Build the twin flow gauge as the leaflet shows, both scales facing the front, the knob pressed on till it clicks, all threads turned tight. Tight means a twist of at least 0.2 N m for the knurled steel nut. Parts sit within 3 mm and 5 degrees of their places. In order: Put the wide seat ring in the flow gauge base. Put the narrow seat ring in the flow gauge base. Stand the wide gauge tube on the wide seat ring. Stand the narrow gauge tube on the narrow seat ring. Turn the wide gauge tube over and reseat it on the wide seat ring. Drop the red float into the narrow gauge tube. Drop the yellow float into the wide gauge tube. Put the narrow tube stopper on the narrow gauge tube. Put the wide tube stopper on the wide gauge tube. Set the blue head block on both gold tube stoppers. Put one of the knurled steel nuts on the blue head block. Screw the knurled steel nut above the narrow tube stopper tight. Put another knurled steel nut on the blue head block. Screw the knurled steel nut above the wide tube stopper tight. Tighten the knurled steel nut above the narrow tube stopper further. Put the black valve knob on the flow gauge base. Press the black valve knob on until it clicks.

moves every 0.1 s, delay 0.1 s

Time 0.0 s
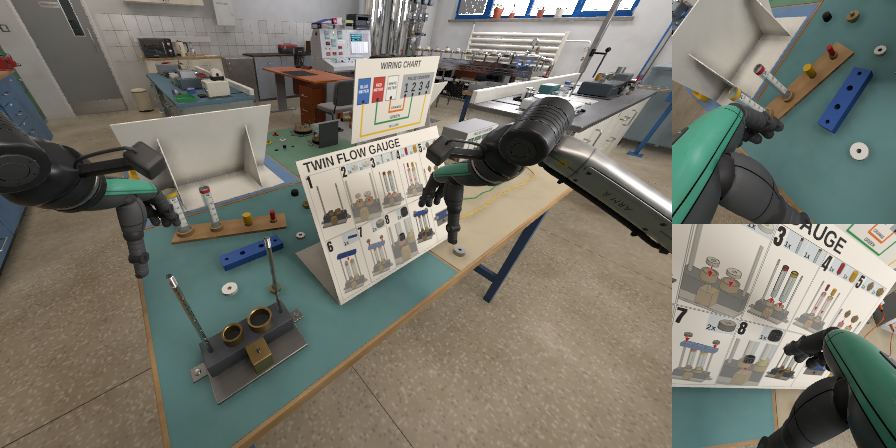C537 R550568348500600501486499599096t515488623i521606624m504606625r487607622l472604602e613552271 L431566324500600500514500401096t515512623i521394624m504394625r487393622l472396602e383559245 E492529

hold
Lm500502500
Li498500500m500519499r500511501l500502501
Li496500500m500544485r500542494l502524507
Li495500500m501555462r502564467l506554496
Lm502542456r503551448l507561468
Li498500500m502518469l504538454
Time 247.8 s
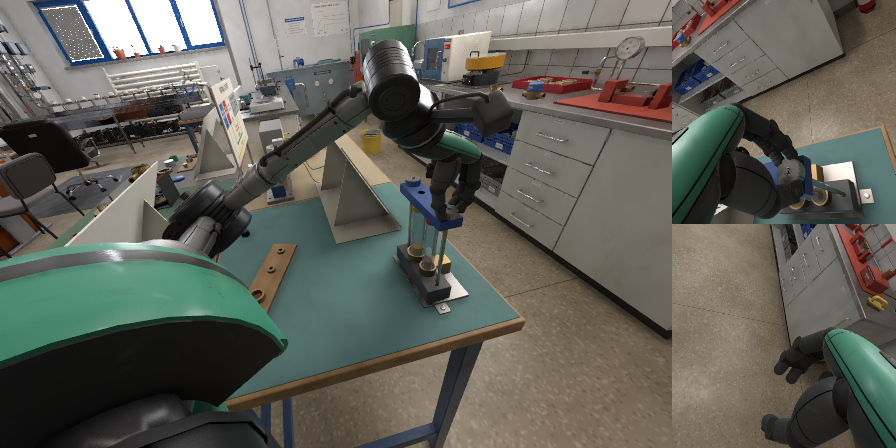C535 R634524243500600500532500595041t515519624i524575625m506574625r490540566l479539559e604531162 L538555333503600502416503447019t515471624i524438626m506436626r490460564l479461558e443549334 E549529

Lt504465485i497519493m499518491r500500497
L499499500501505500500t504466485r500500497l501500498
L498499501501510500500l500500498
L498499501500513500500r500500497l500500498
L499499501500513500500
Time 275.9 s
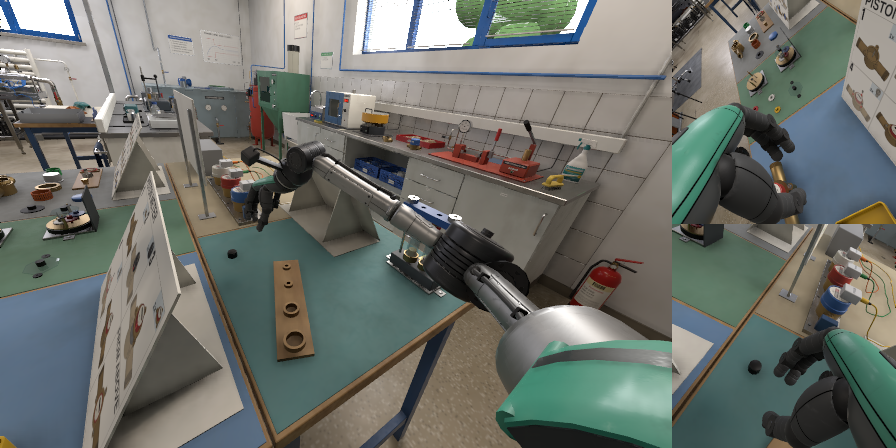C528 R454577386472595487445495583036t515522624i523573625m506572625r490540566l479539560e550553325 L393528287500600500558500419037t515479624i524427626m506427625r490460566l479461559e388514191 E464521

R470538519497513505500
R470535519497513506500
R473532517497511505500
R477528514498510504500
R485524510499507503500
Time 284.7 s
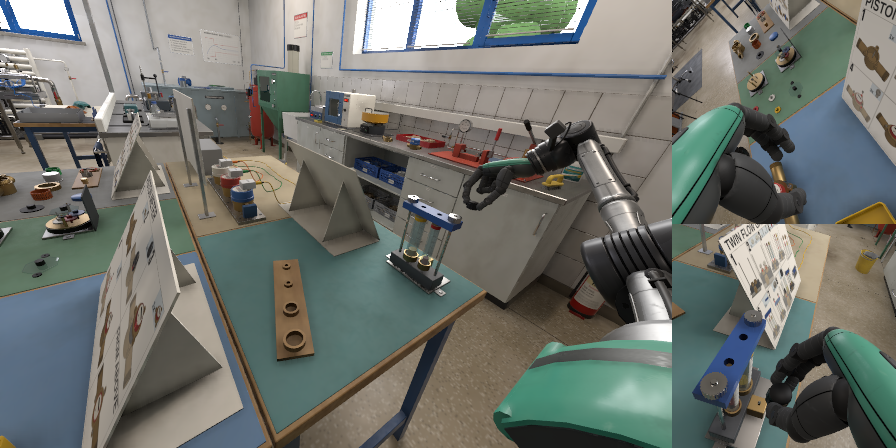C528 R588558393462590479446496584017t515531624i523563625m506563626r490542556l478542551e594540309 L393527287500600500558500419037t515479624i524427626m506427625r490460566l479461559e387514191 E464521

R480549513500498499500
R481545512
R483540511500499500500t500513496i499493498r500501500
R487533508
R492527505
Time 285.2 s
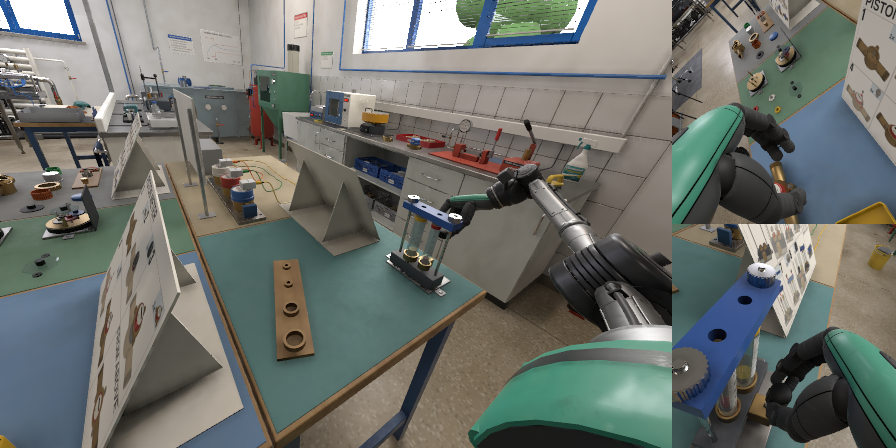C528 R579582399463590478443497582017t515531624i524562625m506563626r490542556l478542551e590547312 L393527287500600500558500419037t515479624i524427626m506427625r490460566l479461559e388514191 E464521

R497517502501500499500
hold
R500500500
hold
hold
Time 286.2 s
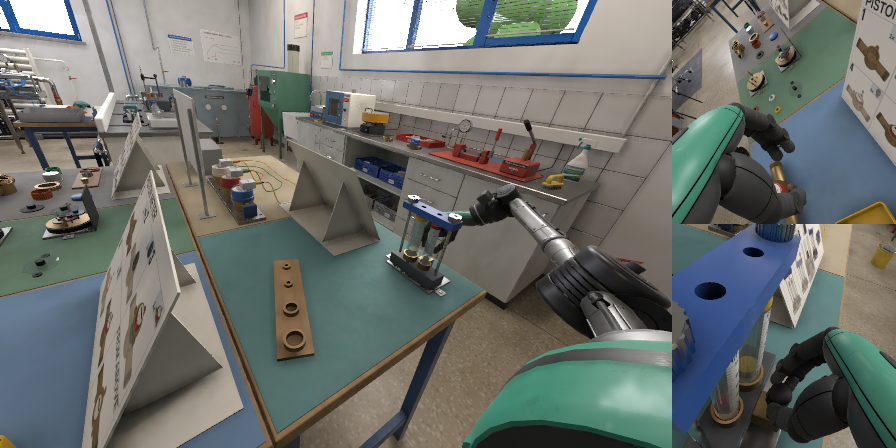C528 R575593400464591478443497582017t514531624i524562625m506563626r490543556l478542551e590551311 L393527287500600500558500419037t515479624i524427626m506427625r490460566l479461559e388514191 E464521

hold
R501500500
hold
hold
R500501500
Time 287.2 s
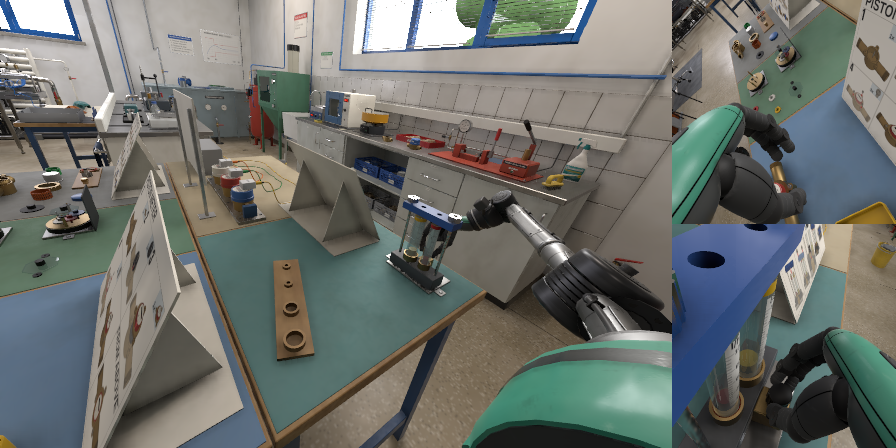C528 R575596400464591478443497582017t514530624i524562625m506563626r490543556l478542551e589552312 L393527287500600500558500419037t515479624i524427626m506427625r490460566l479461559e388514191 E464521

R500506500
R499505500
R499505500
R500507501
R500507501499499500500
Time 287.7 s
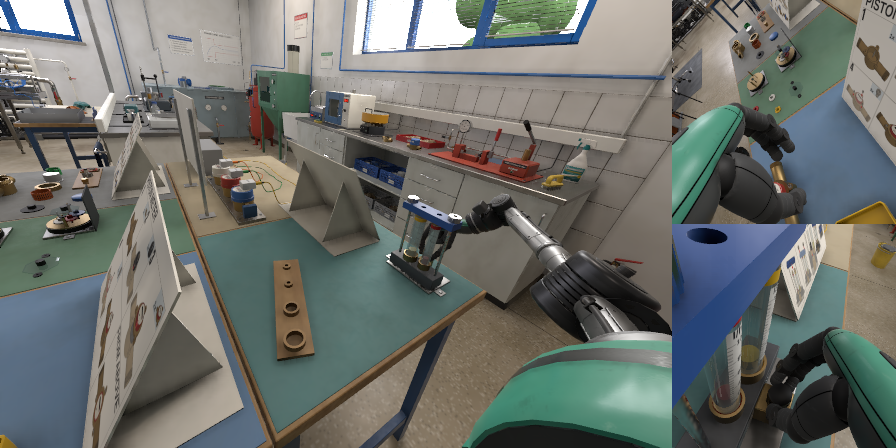C528 R575598400463591479443496582017t514530624i523561625m506562625r490543556l478542551e589553312 L393527287500600500558500419037t515479624i524427626m506427625r490460566l479461559e388514191 E464521

R500500500
hold
R500501501500501500500
hold
hold
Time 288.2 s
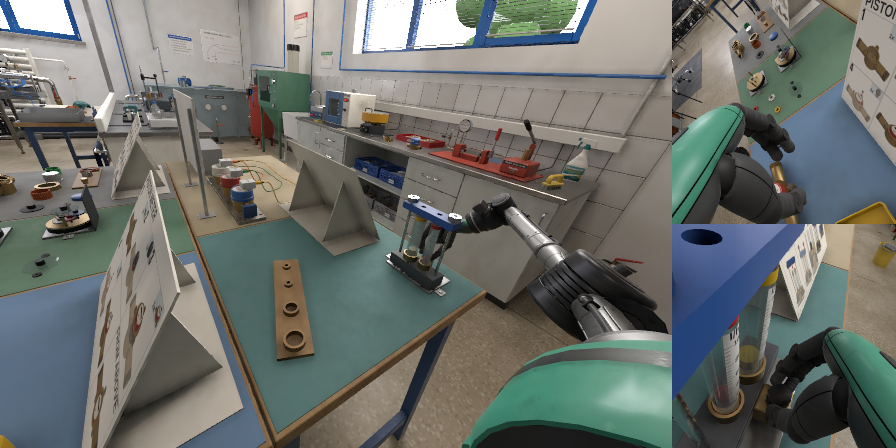C528 R575598400463591478443496582017t514529624i523561625m506562625r490543556l478542551e589553312 L393527287500600500558500419037t515479624i524427626m506427625r490460566l479461559e388514191 E464521

hold
R500501500499499500500t501508498i499497499m500497499
Rt500501500i500501500m500500501
Rt500499500m500501500
Rt500498500i500502500m500502500
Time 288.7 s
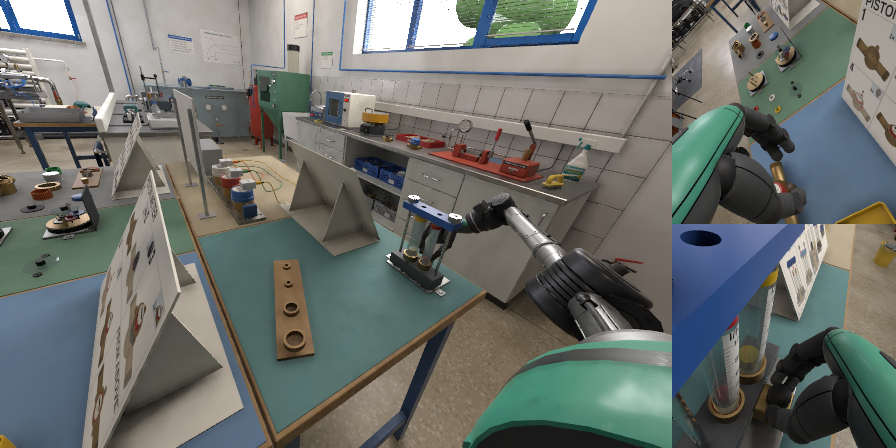C528 R575598400463590478442497582020t515528625i524562625m506563625r490543556l478542551e588553313 L393527287500600500558500419037t515479624i524427626m506427625r490460566l479461559e388514191 E464521

Rt500498500i500502500m500503500
Rt500498500i500503500m500503500
Rt500494500i500507500m500510500r500500503l500499503
Rt500495499i500507500m500511500r500499504
Rt500497499m500508500r500498507l501498506
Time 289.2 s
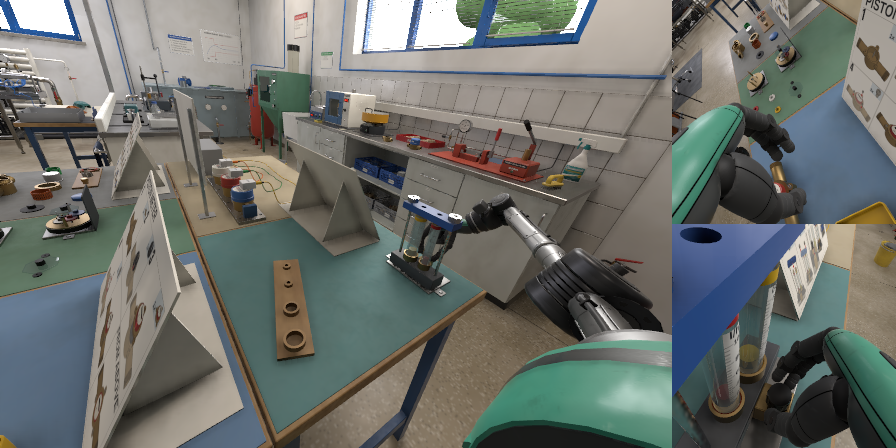C528 R575598400464590477442497582033t514523624i523569625m506571625r490542559l478541553e588553312 L393527287500600500558500419037t515479624i524427626m506427625r490460566l479461559e388514191 E464521

Rt501499500m500501500l500499503
R500495500r500501503
R500489500r500500502l500500502
R501485500r500500502
R501485500r500499502
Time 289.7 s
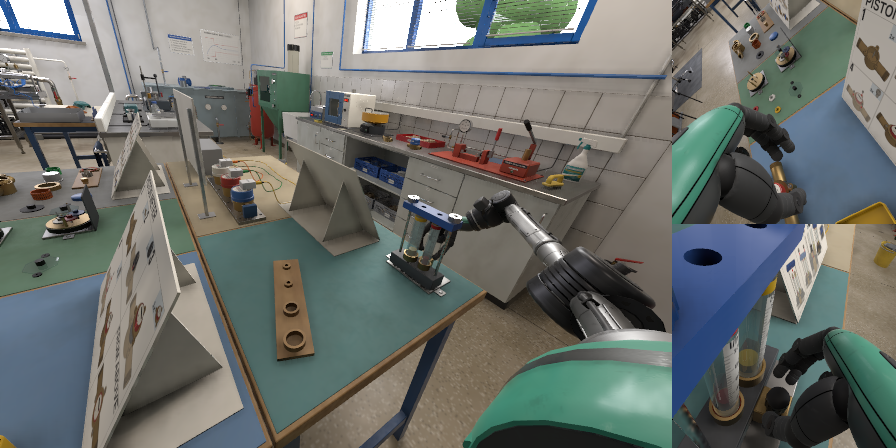C528 R575594400464590477442497582036t515521624i524571625m506572625r490541564l478540557e588552312 L393527287500600500558500419037t515479624i524427626m506427625r490460566l479461559e388514191 E464521

R501488500l500500502
Rr500499501
R500499500
Rl501499501
hold
Rt504502500i501505501m500500501
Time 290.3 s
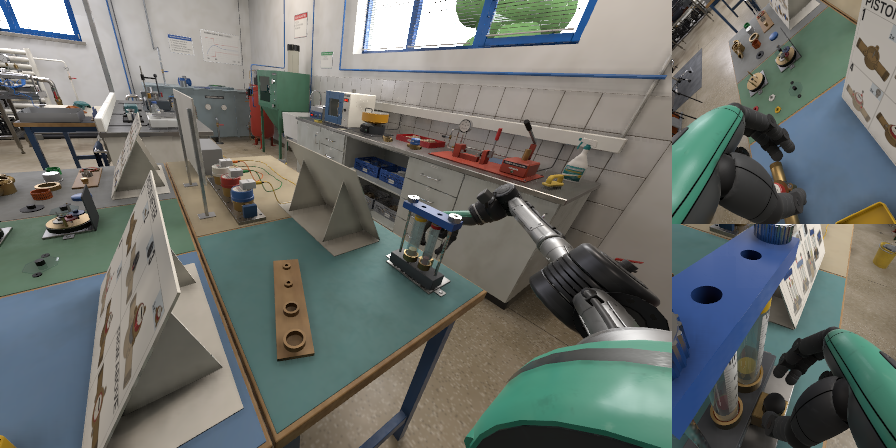C528 R575592400464590477442497582036t515521624i524571625m506572625r490540566l479539560e589551312 L393527287500600500558500419037t515479624i524427626m506427625r490460566l479461559e388514191 E464521

Rt529516498i501519500m500511502r500500505l500500501
Rt548536485i503547491m500541501r498510535l499500514
Rt547555468i502557480m499562490r494552554l492522540
Rt520562456i501546477m498559481r493596530l483564537
Rt492553461i500522484m498535482r495589501l480578512
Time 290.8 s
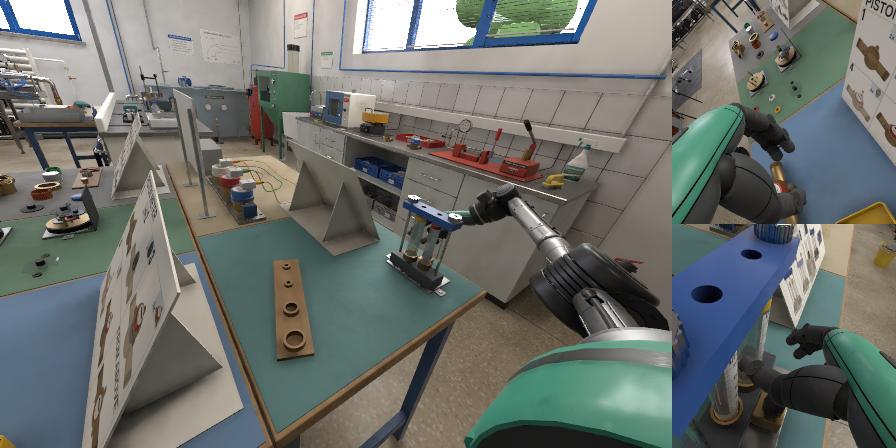C528 R576592400465591477442498581059t574558605i526631609m505632619r485588622l473560601e588551312 L393527287500600500558500419037t515479624i524427626m506427625r490460566l479461559e387514191 E464521

Rt480548467i500509492m499515489r498551482l484560487
Rt480535479i499499501m500504497
Rt474522495i493478517m500479512r500493504l498505495
Rt468506503i490445526m500431514r502455516l502483510
Rt459493501i493422519m501404480r505413496l513441512
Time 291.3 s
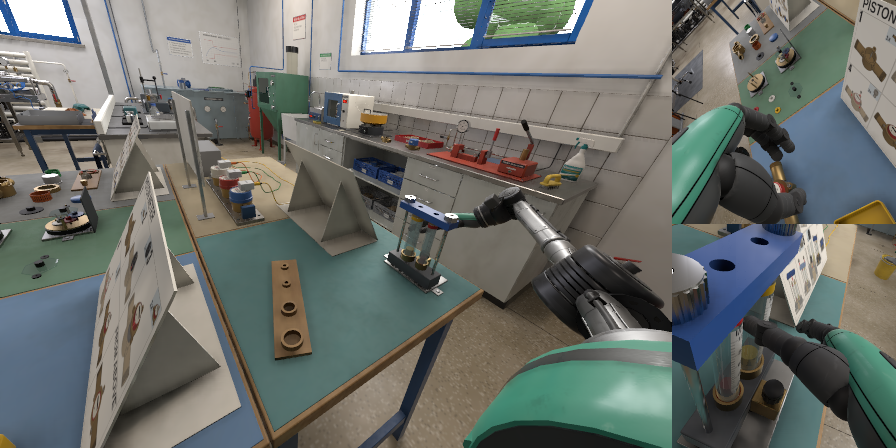C528 R577591399462590480439492579033t580570593i520616619m504619623r483624613l458615592e588551313 L393527287500600500558500419037t515479624i524427626m506427625r490460566l479461559e387514192 E464521

Rt448482492i498433506m502426457r506416459l519423481
Rt452481483m502466454r506450451l516442461
Rt476484486i501484496l510478461
Rt491491495i500498500m500498492
Rt498497498i500498500r500500494
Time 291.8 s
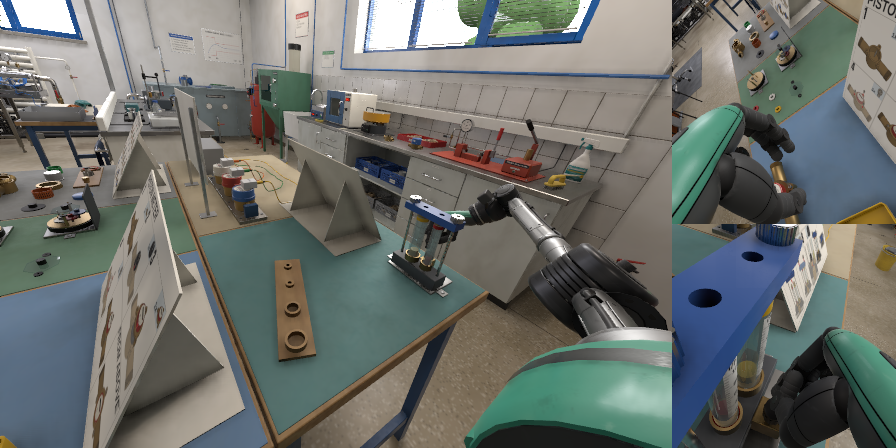C528 R575592400463590477442497581000t523547582i518549625m506544575r490540571l478539561e588551312 L393527287500600500558500419037t515479624i524427626m506427625r490460566l479461559e388514191 E464521

R501500499500501499500t498497499i500498499
R502503499501501499500i500497499l500500499
R502504499501501500500i500499500
R502504499
R501505500
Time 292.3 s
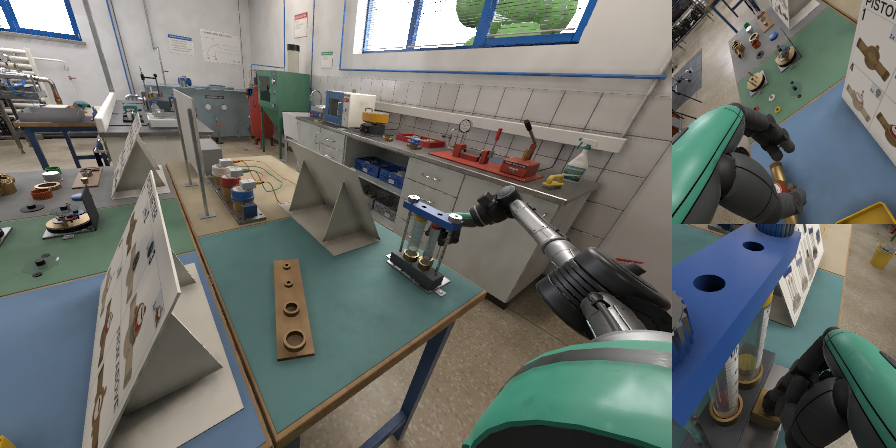C528 R576593400464591479443496582000t521544581i517547624m506544575r490540566l478539560e591551311 L393527287500600500558500419037t515479624i524427626m506427625r490460566l479461559e388514191 E464521

R500506500
R500506500
R500505500
R500508499
R500510499
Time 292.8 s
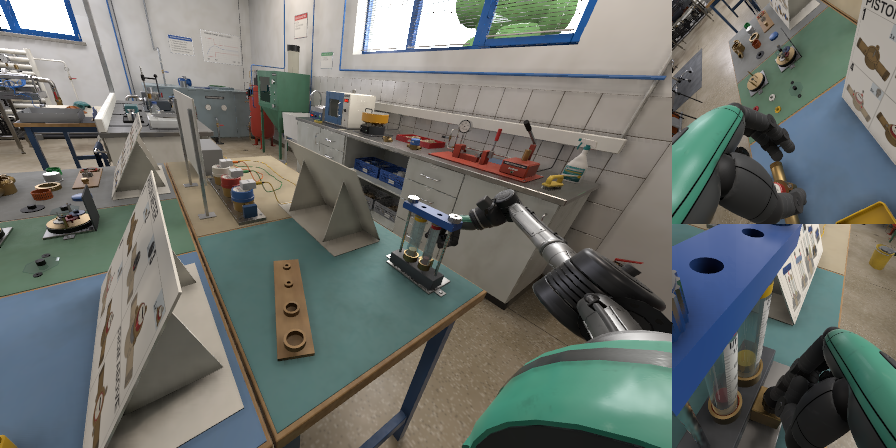C528 R576595400463591480443495582000t521544581i518547624m506544575r490540566l478539559e590552312 L393527287500600500558500419037t515479624i524427626m506427625r490460566l479461559e388514191 E464521

R500512499
R500501500499500500500i499501500
hold
hold
Ri499502501
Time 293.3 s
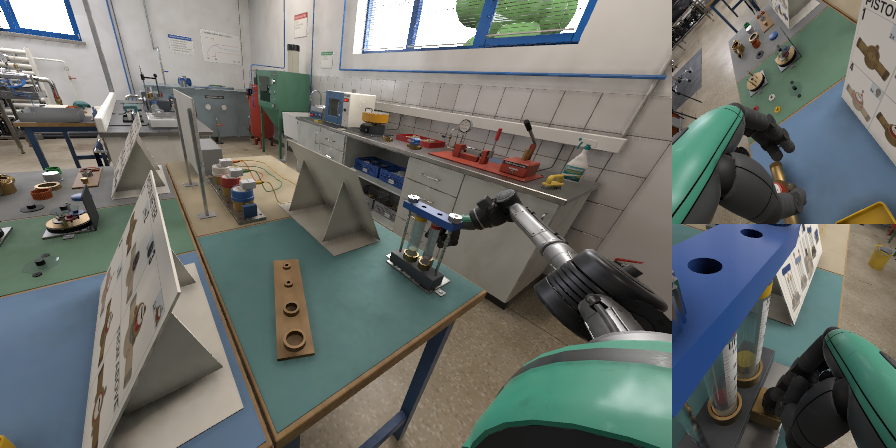C528 R576594400463590479443495582000t521544581i517547624m506544575r490540566l478539559e590552311 L393527287500600500558500419037t515479624i524427626m506427625r490460566l479461559e388514191 E464521

R501501499i499503501
hold
R501502500499500499500i500501500
R501504499499499498500i499502501
R501505499
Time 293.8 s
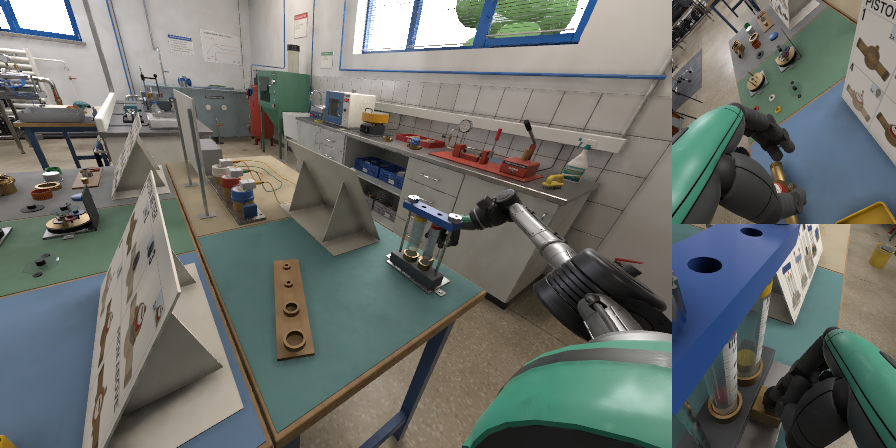C528 R576595400464591479443496582000t521544581i517547624m506544575r490540566l478539559e590552311 L393527287500600500558500419037t515479624i524427626m506427625r490460566l479461559e388514191 E464521

R501508499i499503501
R501511499
R501514499
R501516500
R501518500
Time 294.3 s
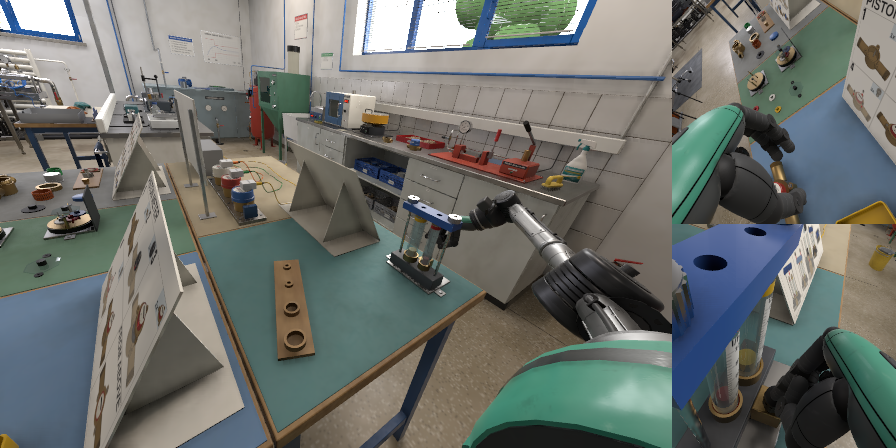C528 R576595401463591480443495582000t521544581i517547624m506544575r490540566l478539559e590552313 L393527287500600500558500419037t515479624i524427626m506427625r490460566l479461559e388514192 E464521

R501519499
R501502502500500500500
hold
R501503503
Ri500501500
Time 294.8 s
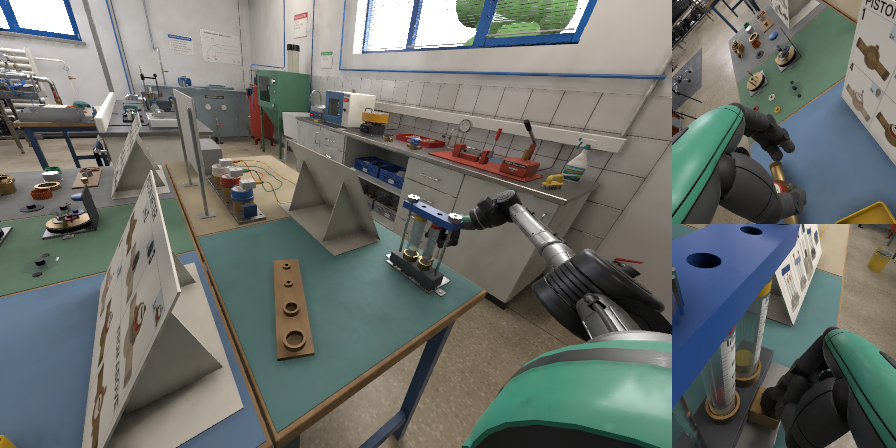C528 R576595401463591480443494582000t521544581i517547624m506544575r490540566l478539559e589552311 L393527287500600500558500419037t515479624i524427626m506427625r490460566l479461559e388514191 E464521

hold
hold
R501502500i499503501
R502495499i499504501
R504486498
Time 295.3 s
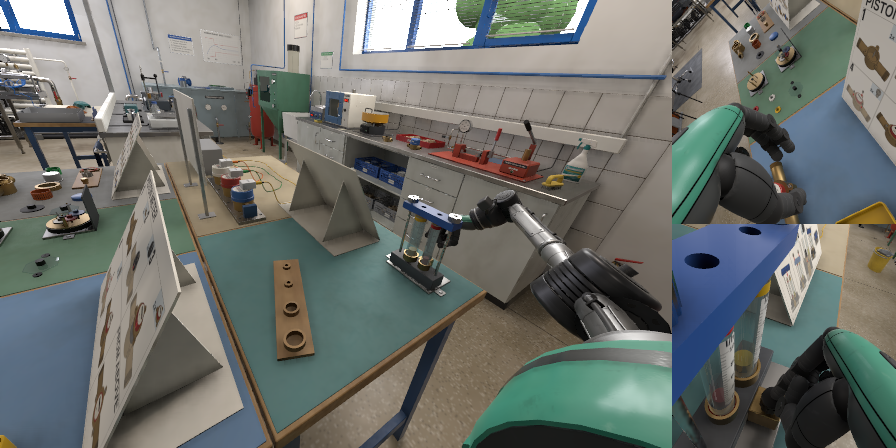C528 R577594400463591480443495582000t521544581i517550625m506544575r490540566l478539559e590552312 L393527287500600500558500419037t515479624i524427626m506427625r490460566l479461559e388514191 E464521

R511481495i500498499 L500500500
R519481491i500498500
R523483489i500498500
R522486490i501496499
R518489492i500498499
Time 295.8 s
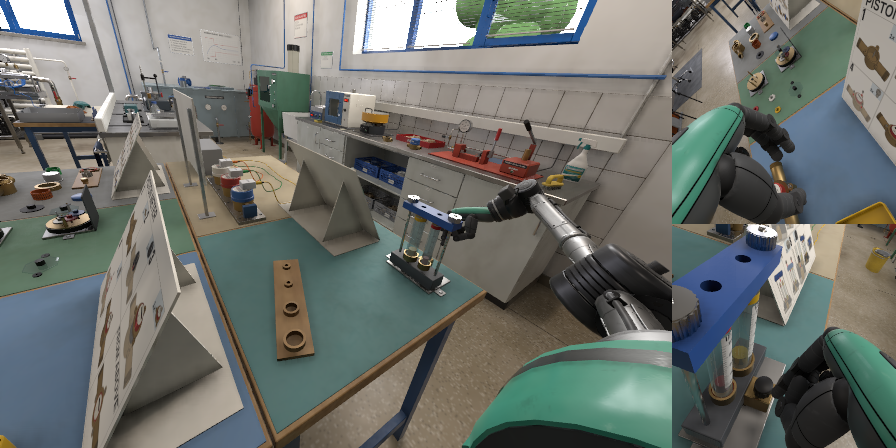C528 R586585396463591480443495582000t521544581i517549625m506544575r490540566l478539559e594548309 L393527287500600500558500419037t515479624i524427626m506427625r490460566l479461559e387514191 E464521

R514492494
R507496496
R502499498i500499500
Ri500498500
Ri500499500
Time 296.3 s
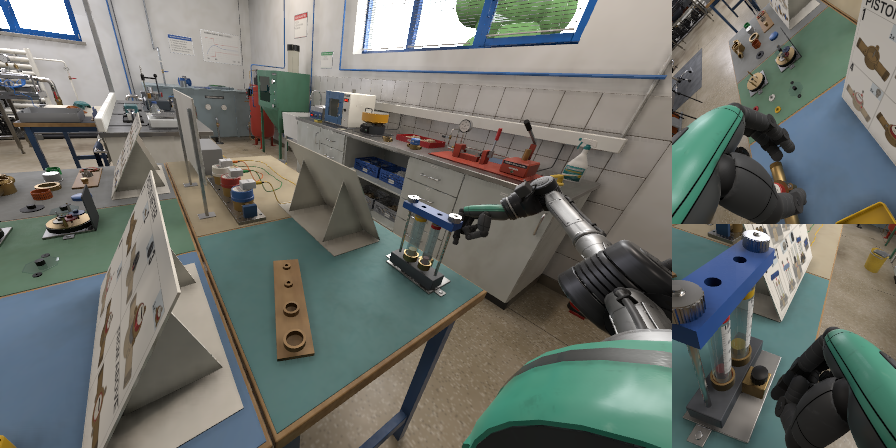C528 R590583395463591480443495582000t521544581i517547624m506544575r490540566l478539559e594546309 L393527287500600500558500419037t515479624i524427626m506427625r490460566l479461559e388514191 E464521

Ri500501500
hold
Rt500500502i500504501
Rt499499515i498519504m500501511r500499505l500500501
Rt497483537i497540504m499510531r499501524l501497514
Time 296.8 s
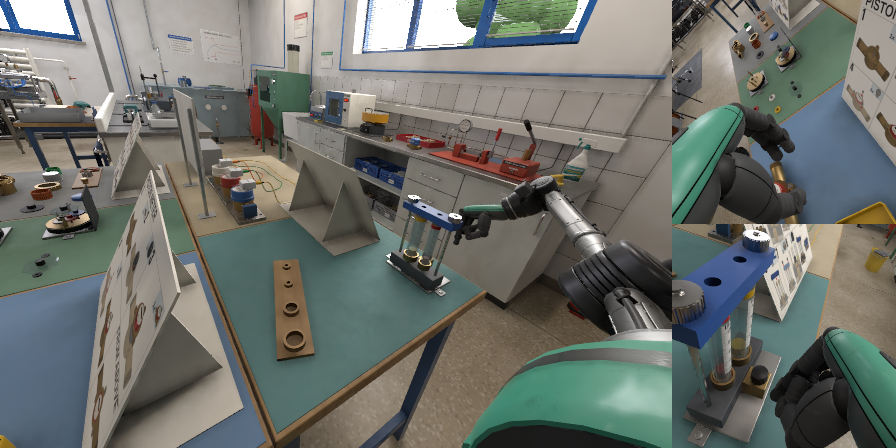C528 R590583395463591480443495582000t521544584i517550625m506544577r490540567l478539560e594546309 L393527287500600500558500419037t515479624i524427626m506427625r490460566l479461559e388514191 E464521

Rt495455541i500549501m498538546r497527550l499510539
Rt496449526i501542497m498559537r497555550l495543547
Rt497460507i503525496m499552518r498564528l493565527
Ri504514496m500526502r500537506l496554504
Rt499493499i504508498m500510500r500518498l500523495
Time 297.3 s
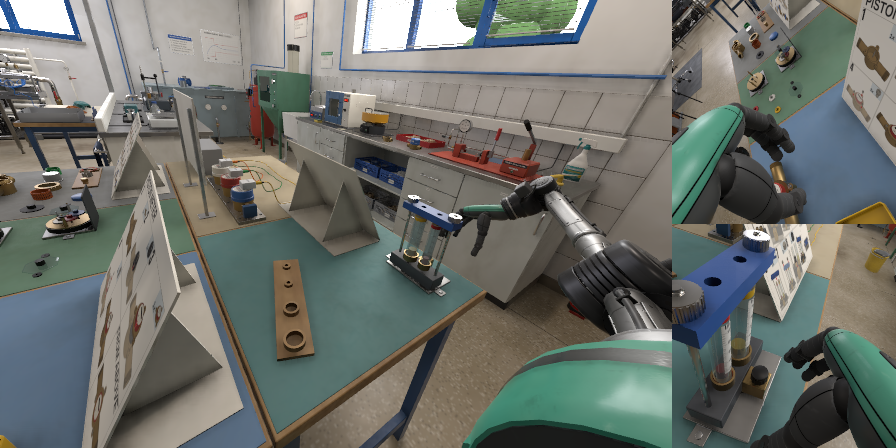C528 R590583395463591480443495582096t515490624i519600626m504603625r487600623l472595606e594546309 L393527287500600500558500419037t515479624i524427626m506427625r490460566l479461559e388514191 E464521

Rr500507499l501507497
Rt500499500l500504498
hold
hold
hold
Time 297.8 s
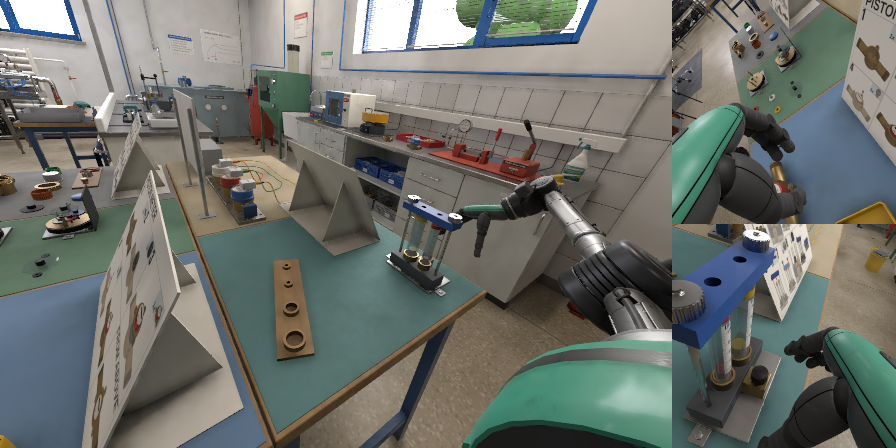C528 R590583395463591480443495582096t515488623i521606624m504607625r487607622l472604602e594546309 L393527287500600500558500419037t515479624i524427626m506427625r490460566l479461559e388514191 E464521

hold
hold
hold
hold
hold
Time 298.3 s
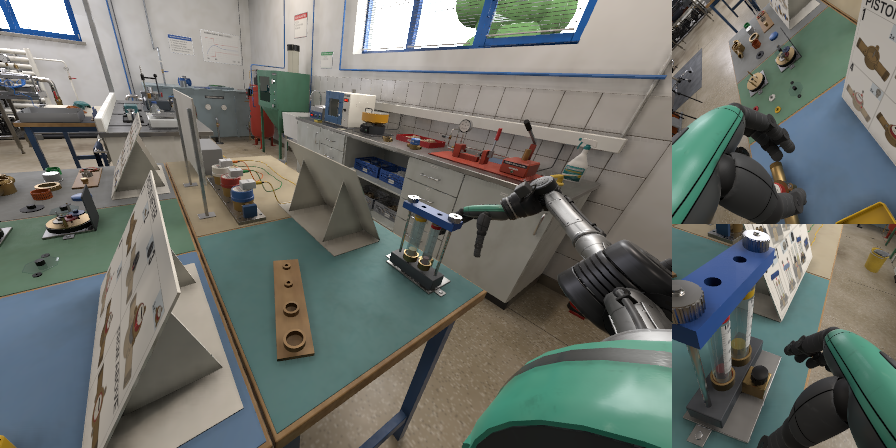C528 R590583395463591480443495582096t515488623i521606624m504607625r487607622l472604602e594546309 L393527287500600500558500419037t515479624i524427626m506427625r490460566l479461559e388514191 E464521

hold
hold
hold
hold
hold
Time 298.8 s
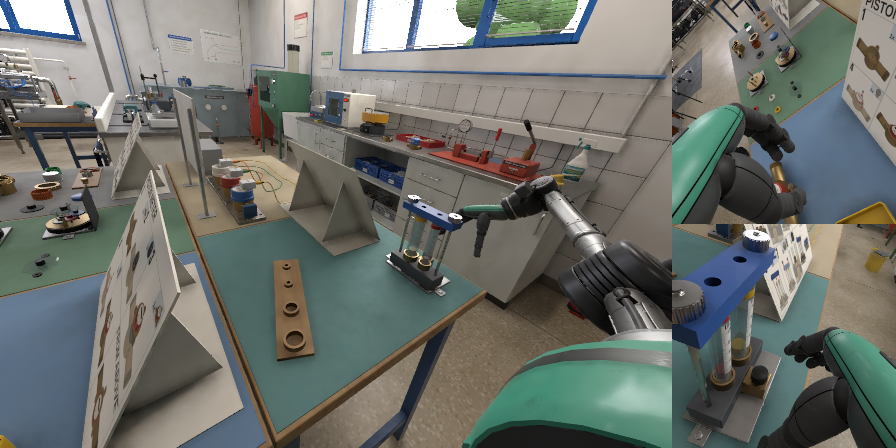C528 R590583395463591480443495582096t515488623i521606624m504607625r487607622l472604602e594546309 L393527287500600500558500419037t515479624i524427626m506427625r490460566l479461559e388514191 E464521

done
